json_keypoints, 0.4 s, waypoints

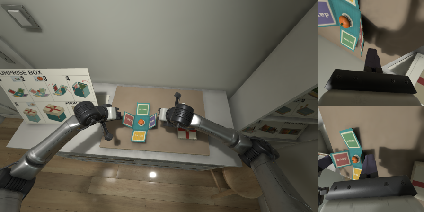R 495 -38 83, 41 39 -82, -4 -89 -45, 0. L 511 180 83, 32 -39 -86, 6 92 -40, 0. Base. Head -4 60. Camera 226 -5 660, 49 -3 -87, -7 -100 0
{"right": {"points": [446.6, -85.3, 181.7, 495.7, -29.1, 87.2, 494.9, -46.9, 78.2]}, "left": {"points": [472.1, 227.6, 186.7, 511.5, 189.5, 79.5, 510.3, 171.2, 87.4]}, "base": [0.0, 0.0, 0.000], "head": [-0.069, 1.053]}

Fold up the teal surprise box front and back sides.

{"right": {"points": [524.8, -94.1, 193.3, 548.8, -37.6, 89.7, 556.5, -55.1, 83.8]}, "left": {"points": [404.3, 238.9, 190.0, 437.8, 199.4, 81.3, 444.8, 183.5, 91.1]}, "base": [0.1, 0.0, 0.000], "head": [-0.066, 1.052]}
